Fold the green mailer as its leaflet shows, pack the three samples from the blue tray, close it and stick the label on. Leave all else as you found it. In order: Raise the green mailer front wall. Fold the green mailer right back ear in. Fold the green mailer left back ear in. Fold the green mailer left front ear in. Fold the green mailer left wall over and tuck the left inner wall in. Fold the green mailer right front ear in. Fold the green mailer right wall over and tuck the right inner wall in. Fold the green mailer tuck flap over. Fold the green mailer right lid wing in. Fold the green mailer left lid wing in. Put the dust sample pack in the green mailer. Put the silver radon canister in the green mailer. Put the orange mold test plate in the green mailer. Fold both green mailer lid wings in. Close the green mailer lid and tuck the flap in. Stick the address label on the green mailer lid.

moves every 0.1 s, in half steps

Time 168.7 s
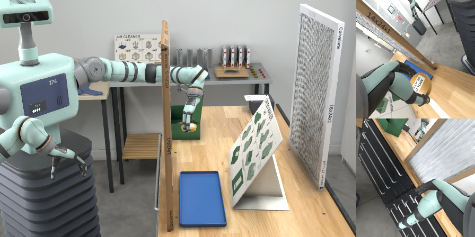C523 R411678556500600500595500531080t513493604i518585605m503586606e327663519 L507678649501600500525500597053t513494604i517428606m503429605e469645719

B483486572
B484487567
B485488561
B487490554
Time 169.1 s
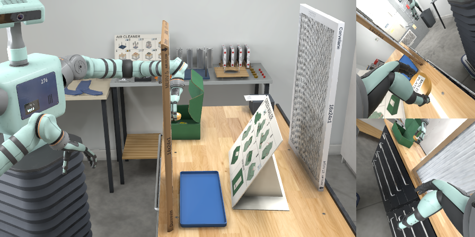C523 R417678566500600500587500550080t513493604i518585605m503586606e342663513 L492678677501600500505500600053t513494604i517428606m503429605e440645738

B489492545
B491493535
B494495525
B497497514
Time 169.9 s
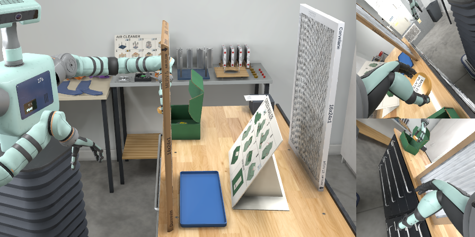C523 R422679575500600500580500560080t513493604i518585605m503586606e355663514 L484678694501600501494499600053t513494604i517428606m503429605e422645750

B505533516
B506541519
B506548522
B507554525
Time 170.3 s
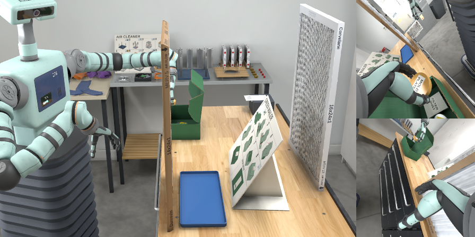C523 R435678598500600500576500564080t513493604i518585605m503586606e371663530 L490678720501600501488499599053t513494604i517428606m503429605e424645769

B508559528
B508563530
B508566532
B508567532
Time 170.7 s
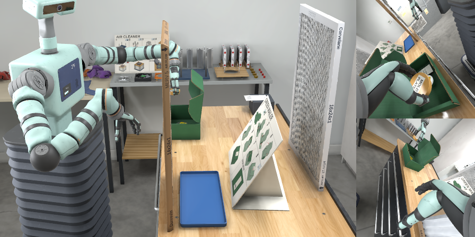C523 R452678631500600500570500571080t513493604i518585605m503586606e393663556 L494678758501600501478499598053t513494604i517428606m503429605e424645800

B509567532
B509567532
B508565531
B507561529
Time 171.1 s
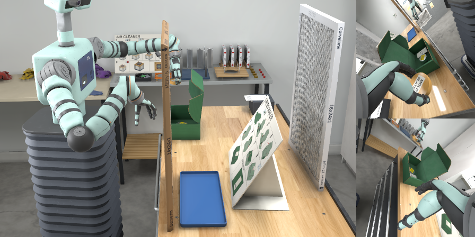C523 R466678668500600500563500578080t513493604i518585605m503586606e414663587 L496678798500600500469500595053t513494604i517428606m503429605e421645832

B507556527
B507550524
B506544521
B505536517
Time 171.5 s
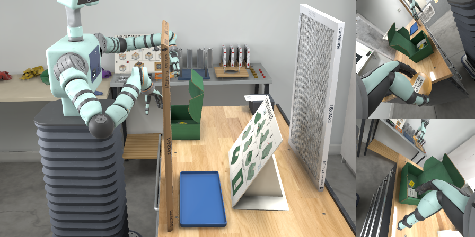C523 R473678695500600499557500582080t513493604i518585605m503586606e428663612 L494678827501600500462500593053t513494604i517428606m503429605e417645857

B504528514
Lt499484499 B503520510
B501511505
hold
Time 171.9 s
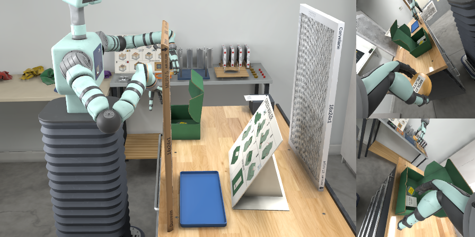C523 R475678704500600499555501584080t513493604i518585605m503586606e434663622 L493678837500600500460500592053t511495604i517428606m503429605e415645867

hold
hold
hold
hold
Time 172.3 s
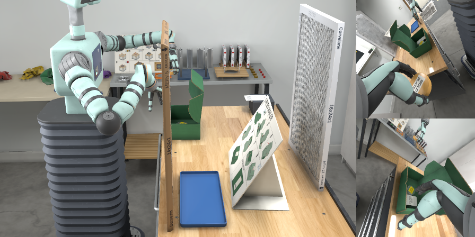C523 R475678703500600500555500583080t513493604i518585605m503586606e434663622 L493678835500600501460499592053t511495604i517428606m503429605e415645867

hold
Lt502484499i500510499
hold
hold
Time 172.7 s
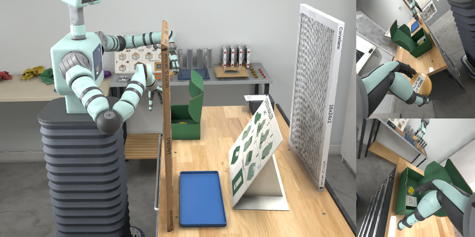C523 R475678704500600500555500583080t513493604i518585605m503586606e434663623 L493678836500600501460500592053t512495604i518429605m503429605e415645867

hold
hold
hold
hold
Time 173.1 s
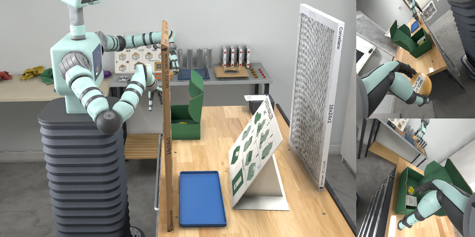C523 R475678703500600500555500583080t513493604i518585605m503586606e434663623 L493678836500600501460500592053t512495604i518429605m503429605e415645867

hold
hold
hold
L498502462500492500500
L498510429500484500500
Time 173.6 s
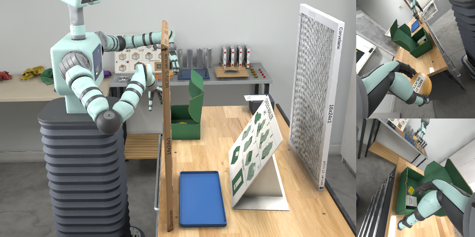C523 R475678703500600500555500583080t513493604i518585605m503586606e434663623 L493679833500600501458500591053t512495604i518429605m503429605e415646867

L499512418500482500500
L498516416500482500500
L499518418499482499500
L500518419499482499500e521530484
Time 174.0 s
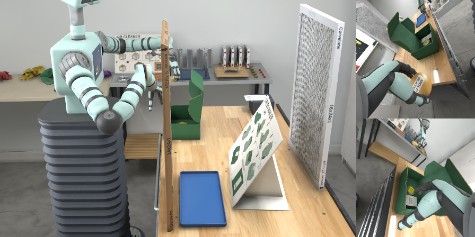C523 R475678703500600500555500583080t513493604i518585605m503586606e434663623 L493683815500600501446499584053t512495604i518429605m503429605e417649865

L500516419499482499500e525532480
L500516419499482499500e533528476
L500516419500482500500e536530474
L501516416500482500500e540534467
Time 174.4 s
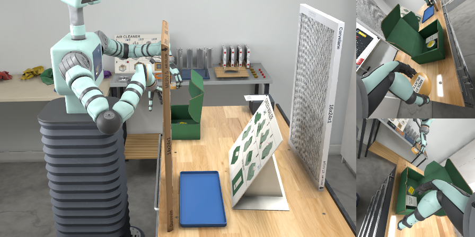C523 R475678703500600500555500583080t513493604i518585605m503586606e434663623 L494687797500600501434499575053t512495604i518429605m503429605e424656860

L503512417499482499500e543534461
L505508418499482499500e545534457
L506508420500480500500e550534450
L508506418500480500500
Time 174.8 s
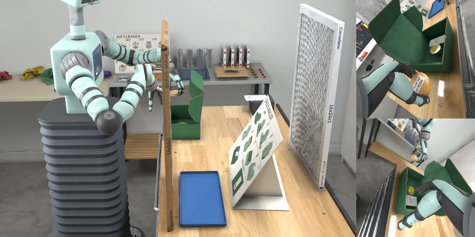C523 R475678703500600500555500583080t513493604i518585605m503586606e434663623 L496691779500600501424499565053t512495604i518429605m503429605e435663851

L508502418499480499500
L509502420499480499500
L512506420500482500500
L514514423500482500500
